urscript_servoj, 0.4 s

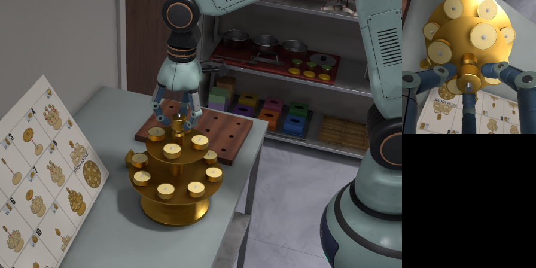R joints 9 8 105 1 60 -82, 424 -62 243, 0 0 -100, 29 96 0, 36, tips 0 -26 147, 23 13 146, -22 13 147. Torso joints 279. Base. Camera 394 942 901, -2 -82 -57, -100 -2 6
servoj([0.1484, 0.1361, 1.8296, 0.0238, 1.0463, -1.4366])
rq_move(190)
set_thumb([0.000, -0.026, 0.147])
set_index([0.023, 0.013, 0.146])
set_middle([-0.022, 0.013, 0.147])
set_torso([0.279])
set_base([0.000, 0.000, 0.0000])

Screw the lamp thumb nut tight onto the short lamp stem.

servoj([0.1474, 0.1366, 1.8289, 0.0214, 1.0471, -2.3765])
rq_move(191)
